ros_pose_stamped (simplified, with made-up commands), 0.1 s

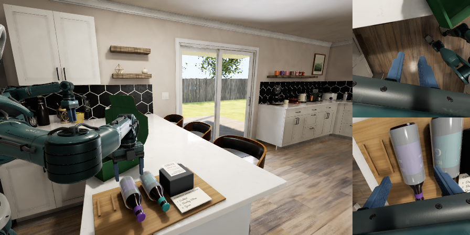R 359 -359 122, -2 -1 -100, 91 -42 -1, 82. L 433 279 253, 0 -9 -100, -77 -63 6, 28. Base. Camera -3 -851 466, 79 58 -20, 59 -81 -1
right_pose: {position: {x: 0.3589, y: -0.3592, z: 0.1223}, orientation: {x: -0.843, y: -0.538, z: 0.009, w: 0.002}}
right_gripper: {position: 0.0822}
left_pose: {position: {x: 0.4330, y: 0.2794, z: 0.2533}, orientation: {x: 0.903, y: -0.427, z: 0.017, w: 0.040}}
left_gripper: {position: 0.0280}
base: {forward: 0.0000, left: 0.0000, turn_left: 0.000}

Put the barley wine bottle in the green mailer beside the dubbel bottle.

right_pose: {position: {x: 0.3582, y: -0.3590, z: 0.1153}, orientation: {x: -0.842, y: -0.539, z: 0.010, w: 0.002}}
left_pose: {position: {x: 0.4326, y: 0.2791, z: 0.2536}, orientation: {x: 0.903, y: -0.427, z: 0.017, w: 0.039}}
